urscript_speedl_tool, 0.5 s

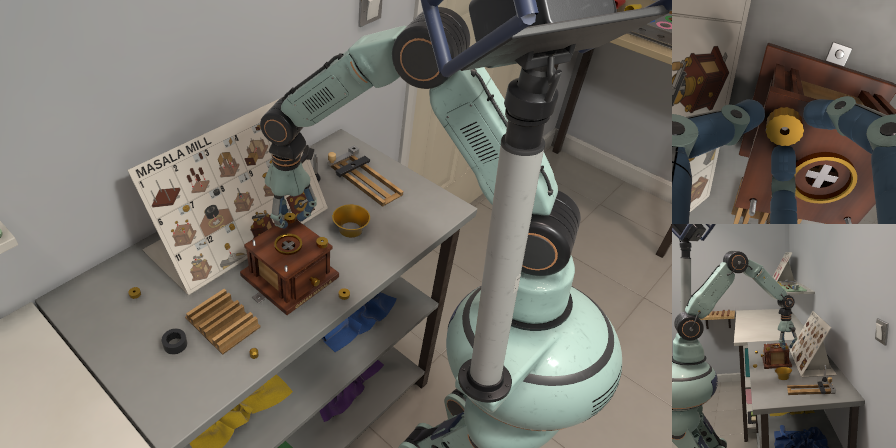R -88 927 1013, 0 100 1, 53 0 -85, 31, tips 0 -24 147, 21 12 146, -21 11 147. Base. Camera 1049, 1 68 73, 100 -2 0

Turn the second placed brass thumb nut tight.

speedl(in_tool([0.000, 0.001, 0.000, 0.00, 0.00, -0.60]), a=5)
rq_move(242)
set_thumb([0.000, 0.008, -0.002])
set_index([-0.010, -0.005, -0.002])
set_middle([0.014, -0.007, -0.003])
set_base([0.000, 0.000, 0.000])
